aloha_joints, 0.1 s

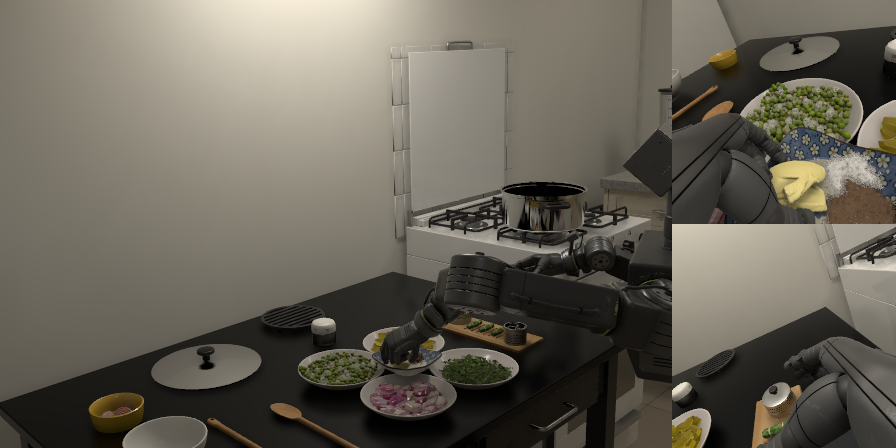R joints -32 50 39 142 46 -48 96, 435 -325 156, 63 66 -41, 72 -70 -1, 81, tips 13 -10 103, 18 89 104, 3 90 105, -11 90 102, -24 88 86. L joints 108 28 -122 103 52 -61 135, 598 81 63, 23 -34 -91, -83 -56 0, 30, tips 12 -10 104, 13 -68 105, 5 -36 63, -9 -34 56, -17 -32 50. Torso joints 572. Base. Camera -12 1467 728, 47 -86 -23, -88 -47 -4
[1.877, 0.487, -2.131, 1.800, 0.903, -1.059, 2.354, 0.37, 0.012, -0.010, 0.104, 0.013, -0.068, 0.105, 0.005, -0.036, 0.063, -0.009, -0.034, 0.056, -0.017, -0.032, 0.050, -0.558, 0.871, 0.677, 2.484, 0.802, -0.832, 1.677, 1.00, 0.013, -0.010, 0.103, 0.018, 0.089, 0.104, 0.003, 0.090, 0.105, -0.011, 0.090, 0.102, -0.024, 0.088, 0.086, 0.572, 0.000, 0.000, 0.000]

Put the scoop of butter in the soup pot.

[1.876, 0.488, -2.131, 1.799, 0.901, -1.056, 2.355, 0.38, 0.012, -0.010, 0.104, 0.012, -0.069, 0.105, 0.005, -0.036, 0.063, -0.009, -0.034, 0.055, -0.018, -0.032, 0.050, -0.557, 0.871, 0.677, 2.484, 0.802, -0.833, 1.678, 1.00, 0.013, -0.010, 0.103, 0.018, 0.089, 0.104, 0.003, 0.090, 0.105, -0.011, 0.090, 0.102, -0.024, 0.088, 0.086, 0.571, 0.000, 0.000, 0.000]
